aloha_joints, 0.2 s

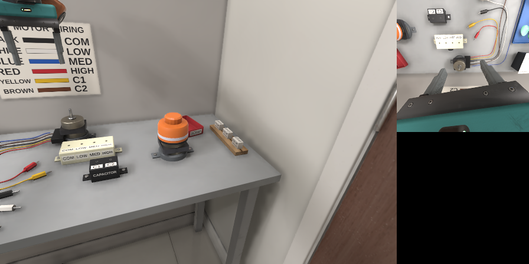R joints 25 -6 95 0 90 -24, 549 -225 283, 0 0 -100, 2 100 0, 79. Camera -122 -231 389, 71 -53 -46, -57 -82 7
[0.432, -0.097, 1.660, 0.001, 1.579, -0.413, 0.71]

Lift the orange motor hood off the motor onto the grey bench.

[0.519, -0.103, 1.685, 0.005, 1.554, -0.371, 0.66]
